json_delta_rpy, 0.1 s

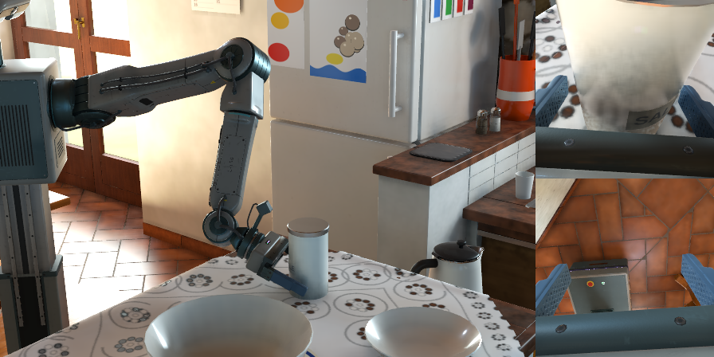R 726 -239 1084, 0 0 -100, 0 -100 0, 110. L 513 704 1133, 37 84 -41, 91 -40 0, 110. Camera 2018 514 1851, -95 7 -32, 8 100 -2

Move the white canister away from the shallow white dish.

{}
